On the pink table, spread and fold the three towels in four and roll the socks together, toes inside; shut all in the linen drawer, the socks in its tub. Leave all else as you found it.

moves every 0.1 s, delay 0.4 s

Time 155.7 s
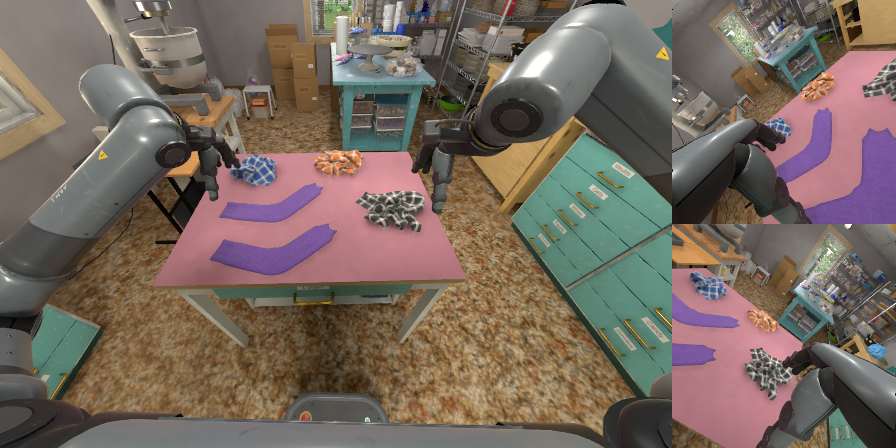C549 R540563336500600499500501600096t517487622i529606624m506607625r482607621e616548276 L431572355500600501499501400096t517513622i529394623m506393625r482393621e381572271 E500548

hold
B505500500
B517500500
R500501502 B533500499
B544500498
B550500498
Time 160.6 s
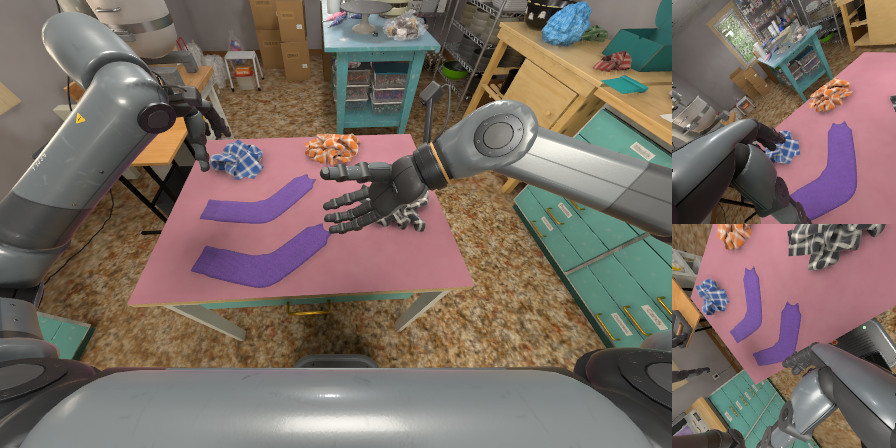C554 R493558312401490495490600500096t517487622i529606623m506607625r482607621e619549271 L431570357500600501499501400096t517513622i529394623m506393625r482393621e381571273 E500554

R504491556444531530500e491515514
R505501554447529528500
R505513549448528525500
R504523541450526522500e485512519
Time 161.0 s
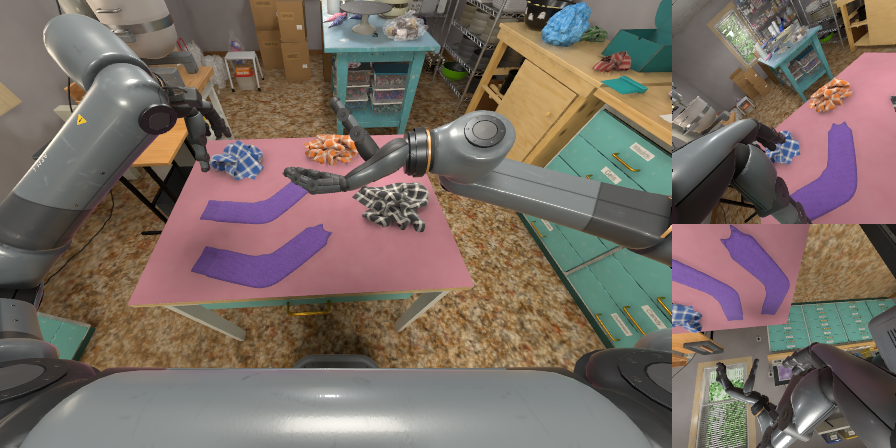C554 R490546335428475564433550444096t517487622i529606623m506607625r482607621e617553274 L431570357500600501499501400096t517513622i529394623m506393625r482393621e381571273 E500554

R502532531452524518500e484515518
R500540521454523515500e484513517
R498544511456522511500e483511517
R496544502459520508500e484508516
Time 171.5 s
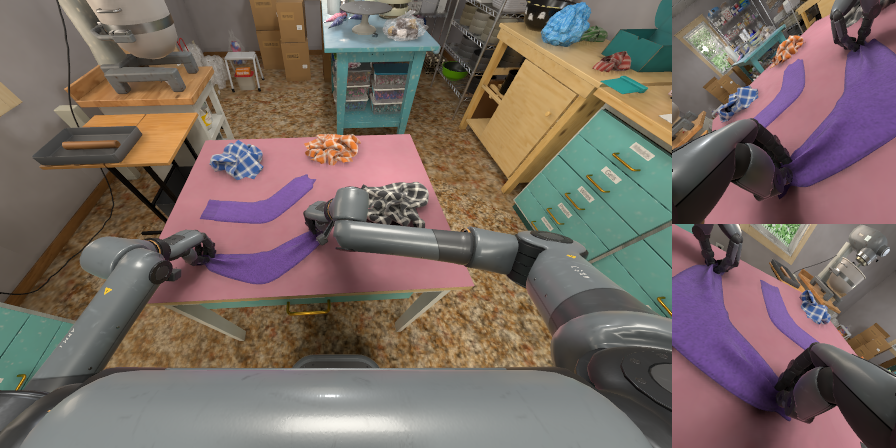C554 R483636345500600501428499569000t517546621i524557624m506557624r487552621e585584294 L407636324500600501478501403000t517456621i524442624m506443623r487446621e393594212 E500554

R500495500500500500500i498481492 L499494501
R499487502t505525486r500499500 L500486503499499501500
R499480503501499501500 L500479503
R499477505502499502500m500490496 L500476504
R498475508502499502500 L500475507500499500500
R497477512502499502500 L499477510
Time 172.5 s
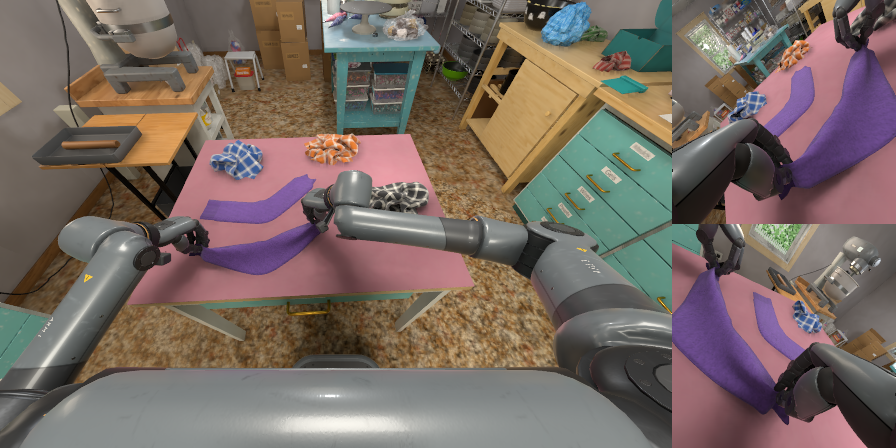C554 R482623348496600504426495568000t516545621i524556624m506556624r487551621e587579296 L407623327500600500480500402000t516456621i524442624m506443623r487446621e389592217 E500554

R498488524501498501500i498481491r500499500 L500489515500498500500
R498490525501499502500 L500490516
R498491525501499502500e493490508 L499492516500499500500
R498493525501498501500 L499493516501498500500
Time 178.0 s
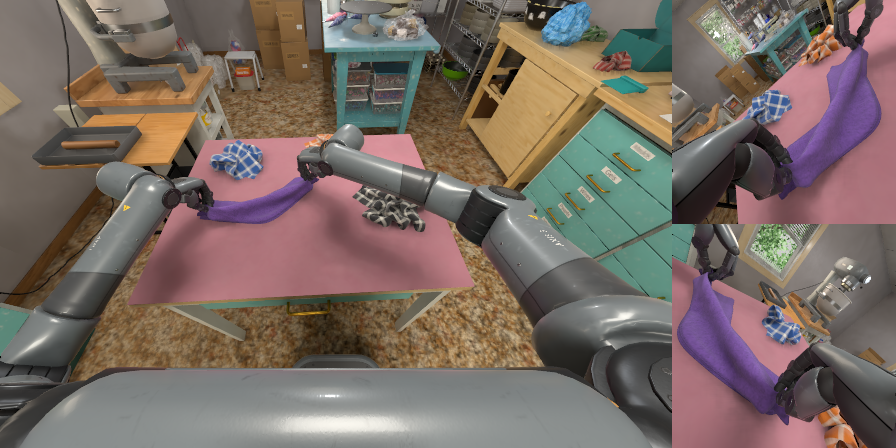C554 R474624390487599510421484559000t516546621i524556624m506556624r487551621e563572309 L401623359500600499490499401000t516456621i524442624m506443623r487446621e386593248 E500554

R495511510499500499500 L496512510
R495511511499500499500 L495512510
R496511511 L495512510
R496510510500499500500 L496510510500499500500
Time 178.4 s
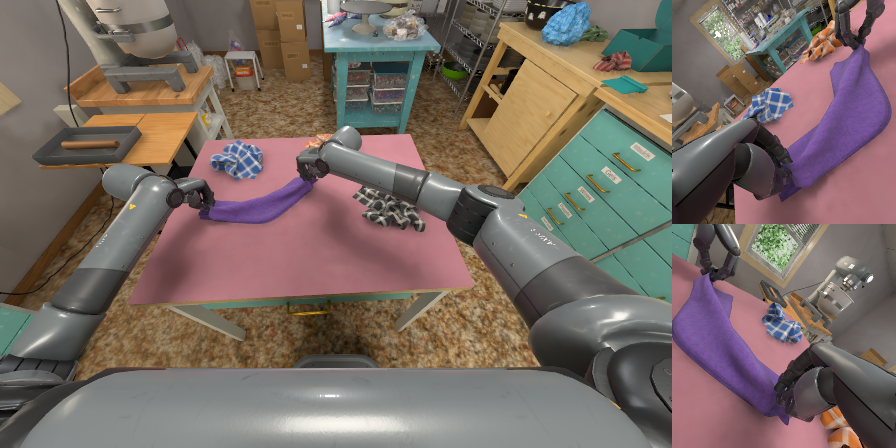C555 R473627394487599510421484558000t516546621i524556624m506556624r487551621e558572309 L399627362500600500491500400000t516456621i524442624m506443623r487446621e387594250 E500554

R497508508 L497508508
R497506506 L498506506
R498504504500500499500 L498505504501500500500
R499502502
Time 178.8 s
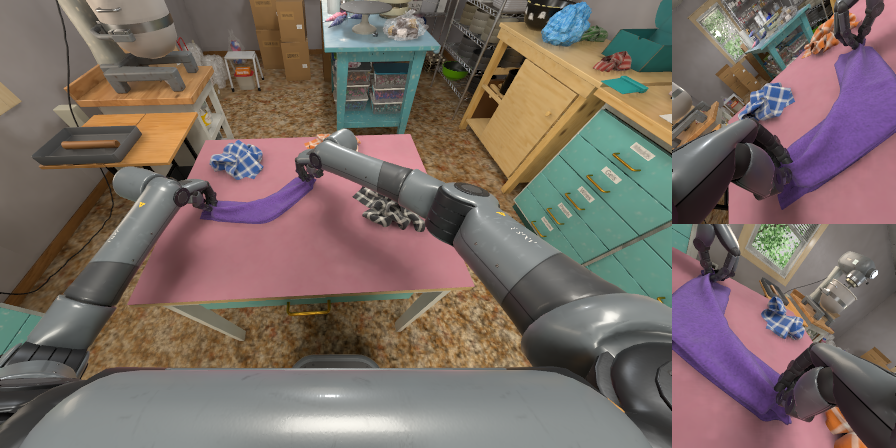C555 R471632398488599508420485558000t516546621i524556624m506556624r487551621e547571310 L397632367500600499491499400000t516456621i524442624m506443623r487446621e389595254 E500554

hold
hold
hold
hold
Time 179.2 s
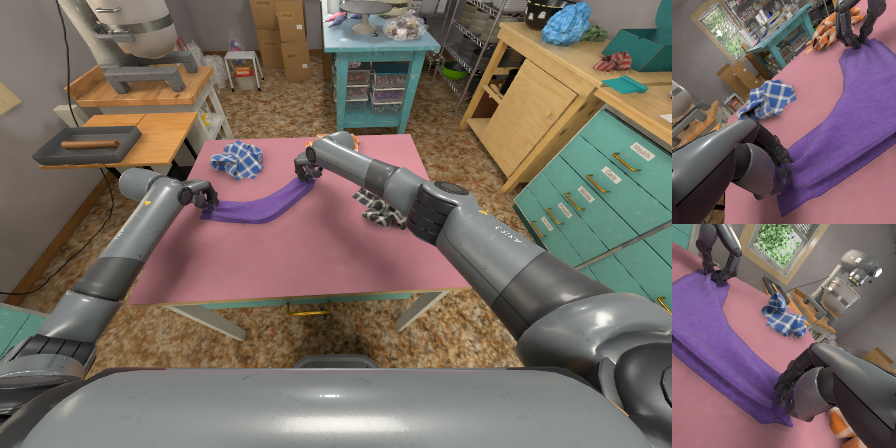C555 R470634400489599508420486558000t516546621i524556624m506556624r487551621e540570309 L397634369500600500491500400000t516456621i524442624m506443623r487446621e390595255 E500554

Rt504522489i499483493m500492496r500501500 Lt504478489i499517493m500506498
Rt502509496i499491497m500496498r500504500 Lt502491497i499509497m500503500r500497500
Rt501494502i500500499m500501500r499508500 Lt501505502i500501500m500500501r500495500
Rt501490502i500503500m500502500 Lt500509502i500499500m500499501r500495500
Rt501489502m500502500 Lt500510502m500498500
Rt500493501i500501500m500501500r500501500 Lm500499501r500499500
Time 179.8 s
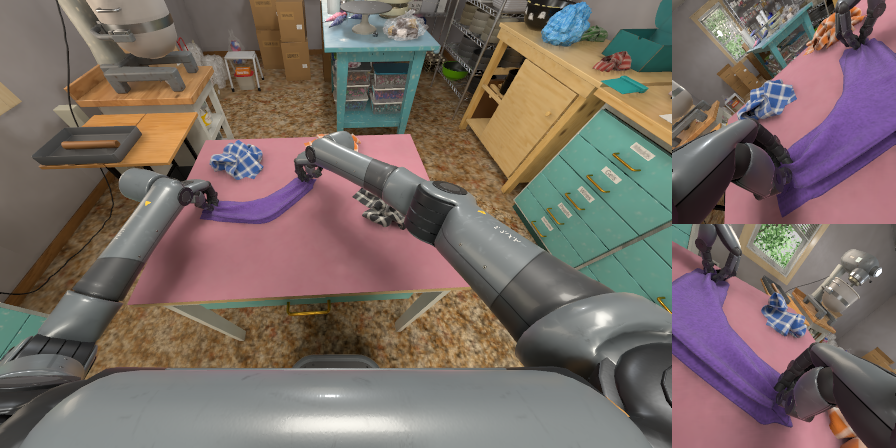C555 R470634400489599508420486558000t516545621i524556625m506556624r487552621e540570309 L396634369500600500491500400000t516456621i524442624m506443624r487446621e390595255 E500554

Rt500494500i500504500m500505500r500505500 Lt500506500i500495500m500496500r500496500
Rm500504500 Lt500504500m500496500
Lt500502500
Rr500501500
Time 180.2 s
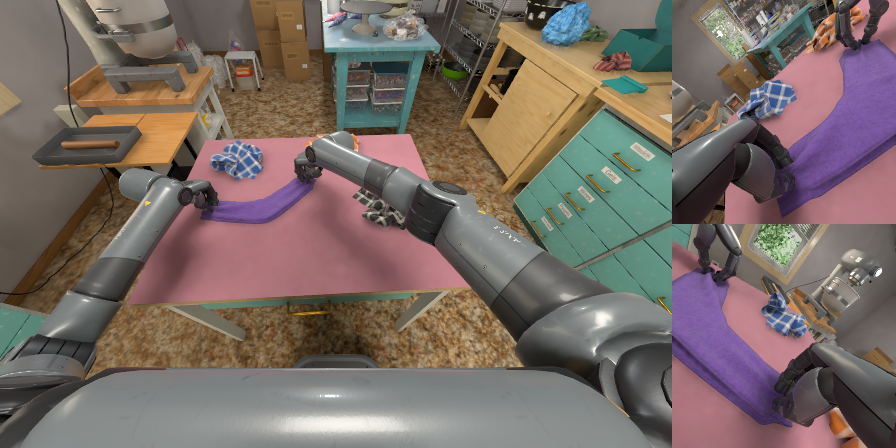C555 R470634400489599508420486558008t517534624i525559624m506558624r486558621e540570309 L396634369500600500491500400008t517466623i525441624m506441624r486441621e390595255 E500554

Rt500496500i500504500m500504500r500504500 Lt500504500i500496500m500496500r500496500
hold
hold
hold
Rt500495500i500505500m500504500r500504500 Lt500504500i500496500m500496500r500495500
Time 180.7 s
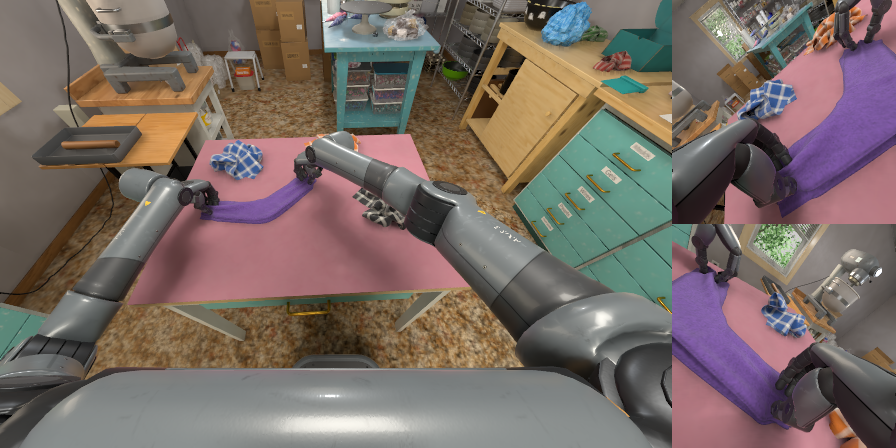C555 R470634400489599508420486558015t517531623i525562624m506563624r486563621e540570309 L396634369500600500491500400016t516469623i525437624m506437624r486437621e390595255 E500554

hold
Lr500497500
Rt500499500i500501500
Rt500496500i500504500m500504500r500504500 Lt500505500i500496500m500496500r500496500
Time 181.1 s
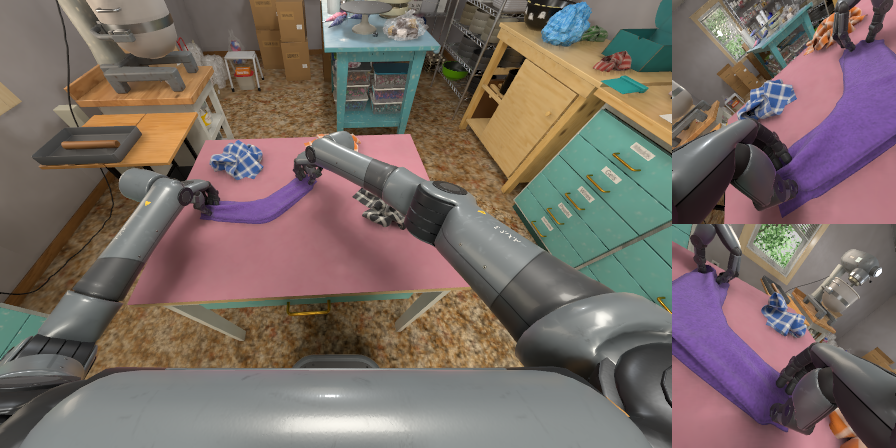C555 R470634400489599508420486558024t517527623i525567624m506567624r486568621e540570309 L396634369500600500491500400024t516473623i525433624m506433624r486433621e390595255 E500554

Rm500504500 Lm500496500
hold
hold
hold
hold
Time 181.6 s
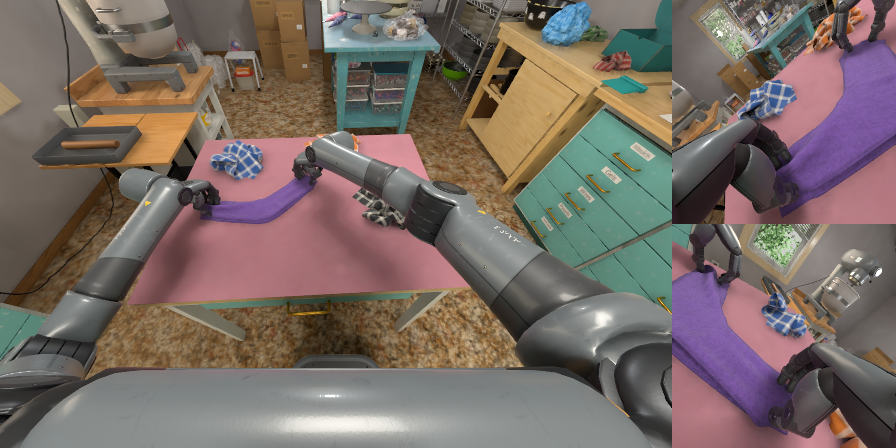C555 R470634400489599508420486558034t517522623i526572624m506572624r485572621e540570309 L396634369500600500491500400034t516478623i526428624m506428624r485428621e390595255 E500554

hold
L500501500
L500502500
L500503500
hold
L500501499t501502500i500498500m500497500r500498500
L501501499
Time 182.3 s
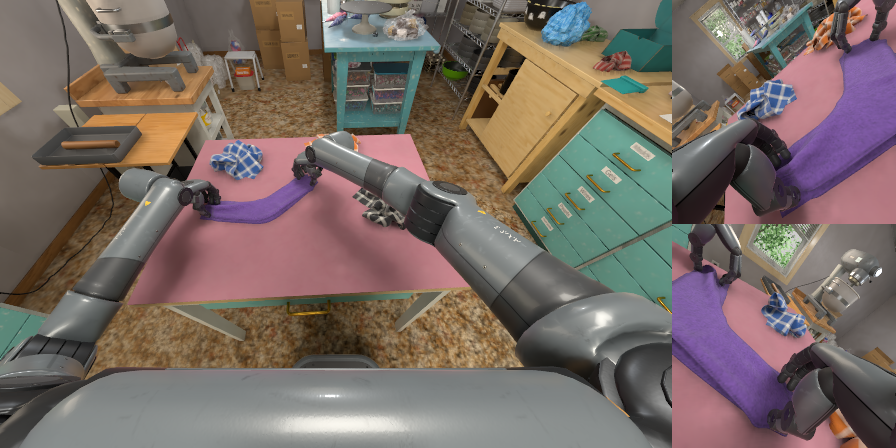C555 R470634400489599508420486558037t517520623i526574624m506574624r485574621e540570309 L396635369500600500491500400038t516481623i526426624m506426624r485426621e390595255 E500554

L501501500r500498500
Lt500501500
L500501500t500503500i500497500m500497500r500497500
Li500496500m500496500
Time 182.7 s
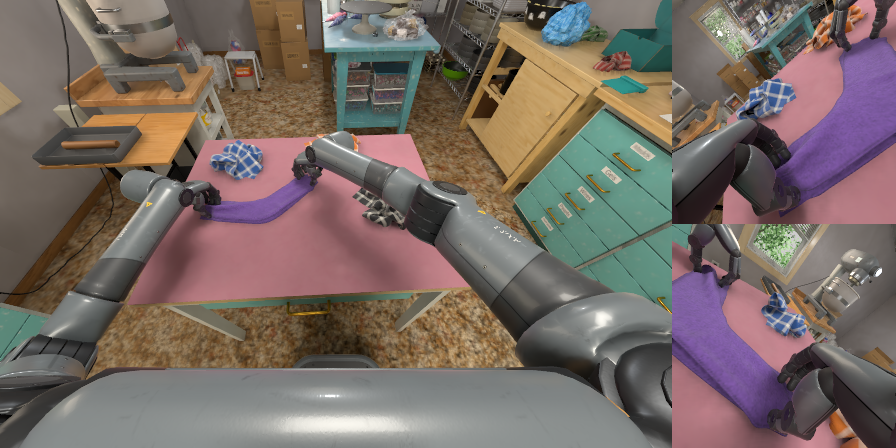C555 R470634400489599508420486558037t517520623i526574624m506574624r485574621e540570309 L396635369500600500491500400040t517481623i526425624m506425624r485425621e390595255 E500554

Li500496500
Li500497501m500497501
Lt500503501i500495501m500495501r500497500
L500501500t500503500
Li500496500m500495500
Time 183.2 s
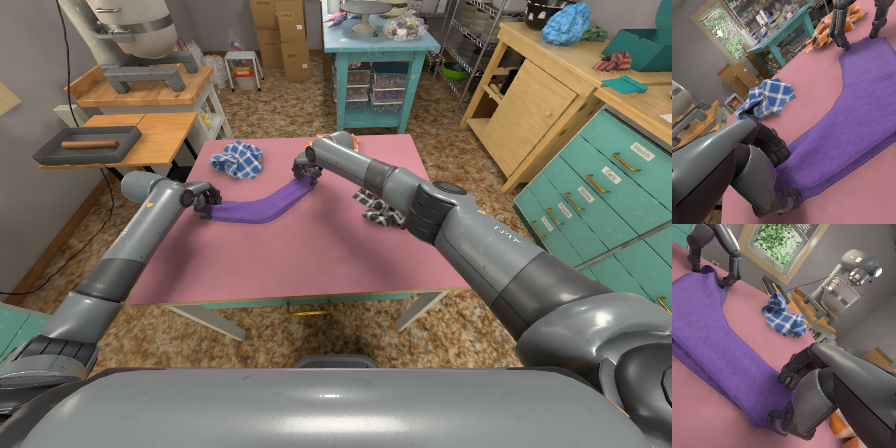C554 R470634400489599508420486558037t517520623i526574624m506574624r485574621e540570310 L396636369500600501491501400046t517484623i526422624m506422624r485421621e390595255 E500554

Li500497500
Lt500503500i501495500m500495500r500497500
Lm500495500
Lt500504500i501494499m500495500r500496500
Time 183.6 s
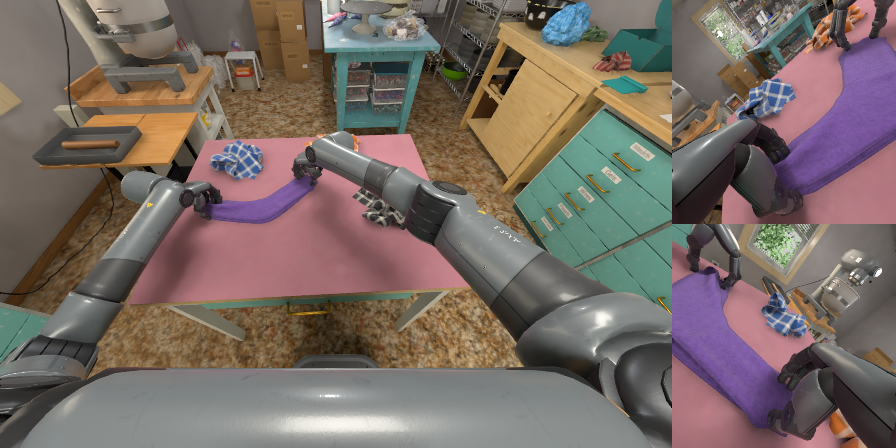C554 R470634400489599508420486558037t517520623i526574624m506574624r485574621e540570310 L396636369500600501491501400052t517487624i527418625m506418625r484419621e390595255 E500554

L500500500t500503500i501495499m500495500
hold
L500501501i500499500m500498500
Li500502500
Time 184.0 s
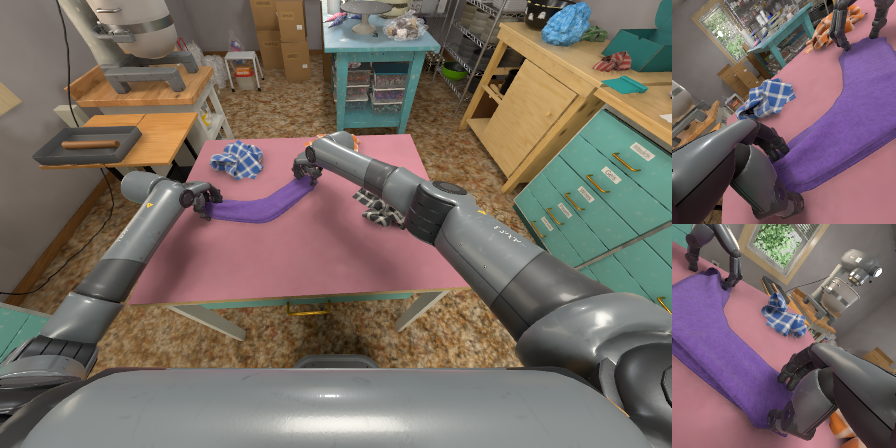C554 R470634400489599508420486558037t517520623i526574624m506574624r485574621e540570310 L396636369500600501491501400059t517490624i527415625m506414624r484416621e390595255 E500554

Li500503500m500500501
Lm500500501
Lm500501501
hold
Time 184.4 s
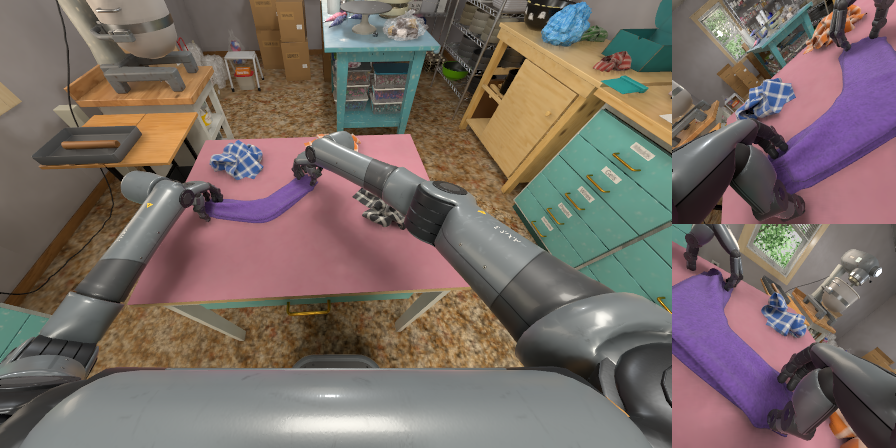C554 R470634400489599508420486558037t517520623i526574624m506574624r485574621e540570310 L396636369500600501491501400064t517492623i527411624m506411624r484414621e390595255 E500554

R500499500 L500499499
R501493499 L500494499m500501500
R502486497 L500487500
R505478495 L501478500499500500500
R508474493500499500500e530492505 L501471498m500501500
R514477491500498500500 L502465496
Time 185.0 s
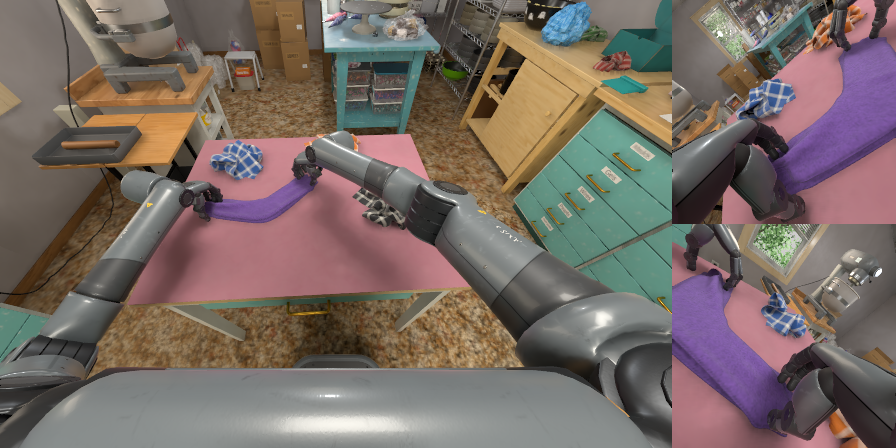C555 R470633400488599508420486558038t517520623i526574624m506574624r485574621e542570310 L397635368500600500491500400063t517492623i527413624m506413625r484414621e390595255 E500554

R521482488499497500500t500501500r500499500 L505464494501501500500
R529488487499496500500i500499500m500499500 L509468491503504500500
R534493488499496499500t500500501i500501500m500501500 L512473488505506499500
R536496489498496498500t500504500i500498500m500499500 L514477485505507499500
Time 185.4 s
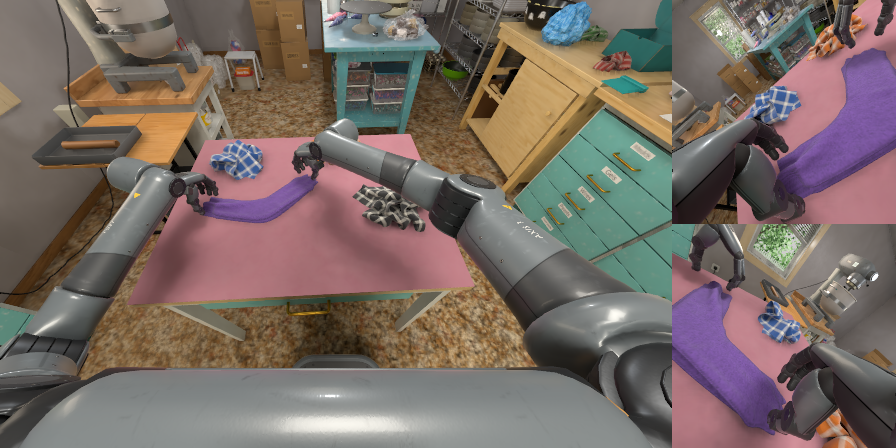C555 R473623397489599509419486557038t517520623i526574624m506574624r485574621e555567311 L397623368500600500491500400062t517492623i527413624m506414625r484414621e387592256 E500554

R537497489498496498500t500501500r500499500 L516480484505507499500
R537497489498495498500t500504499 L518482484506508498500
R536498489498495498500t500507499i500496500m500497500r500499500e527494491 L520483483507509498500
R534498490498496498500t500501500i500499500m500499500 L524483481507510498500
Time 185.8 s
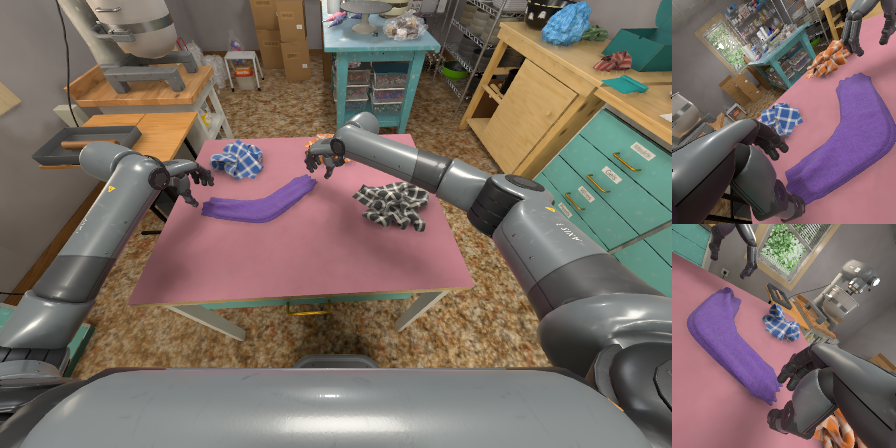C555 R487619392490599507415488552037t517521624i526574624m506574624r485573621e571567309 L402610363501600506483506402062t517492623i527413624m506414625r484414621e385590251 E500554

R530500491498496498500t500503500i500498500m500499500r500499500 L527484480507510497500
R523503493498496498500t500496501i500501500 L529485482507510496500
R517506494r500499500 L530487484507509497500
R514509495499498499500 L532489485507508497500
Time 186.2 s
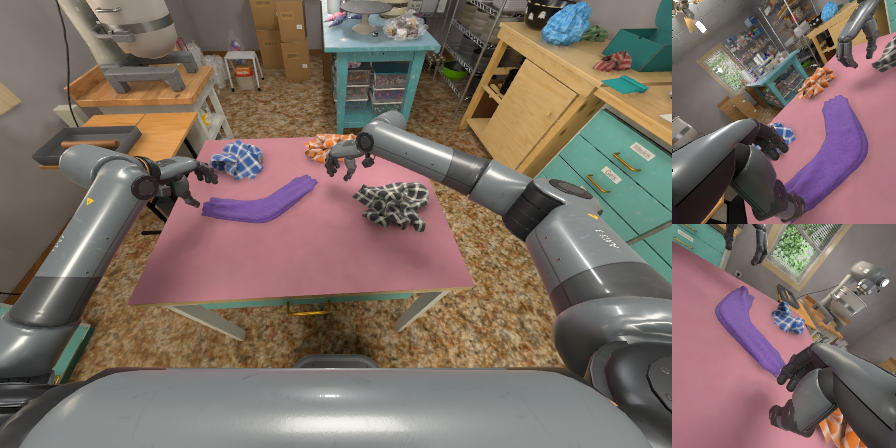C555 R503618387493600505412491547028t517526623i526570624m506571624r485572621e583565305 L411602355504599516471517406062t517492623i527413624m506414625r484414621e384592243 E500554

R512512495499498499500t500499500i500499500m500499500 L534491486506508496500
R509515495499498499500i500499500 L535492486506508496500
R507515497 L531494488505507497500
R504509499 L518497494503504498500e489488495
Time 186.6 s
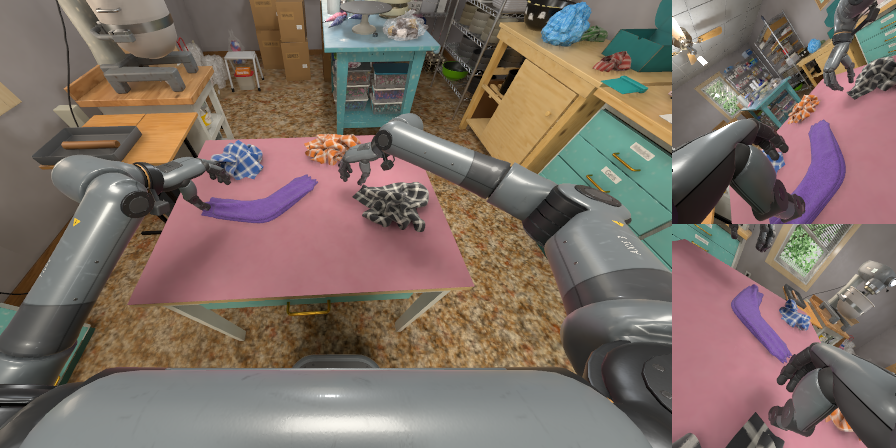C555 R512621384495600503410494543032t517523624i526571624m506571624r485571621e589566302 L425596348512596526459529414062t517492623i527413624m506414625r484414621e387594236 E500554

Le475469494
Le472460495
L498500500e475458496
Le478457498
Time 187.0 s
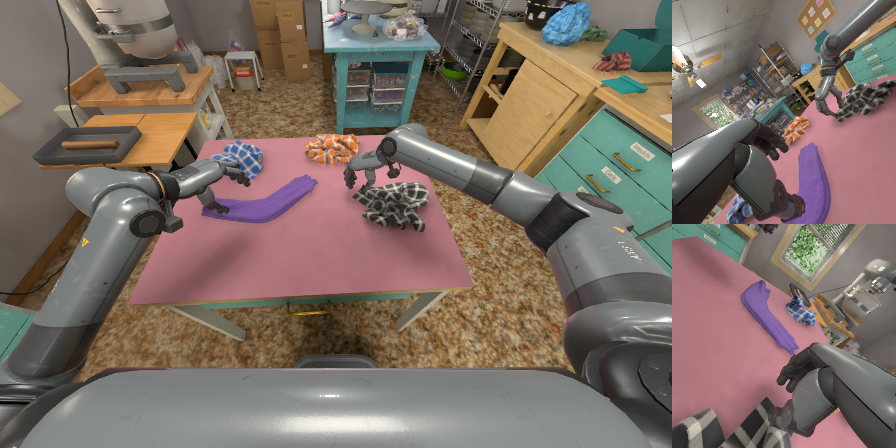C554 R515626382495600502409495541031t517523624i526570624m506570624r485571621e589568300 L438593343518593532452537420062t517492623i527413624m506414625r484414621e386594233 E500554

Le482457500
Le485457500
L499500500e488456501
Le492459504
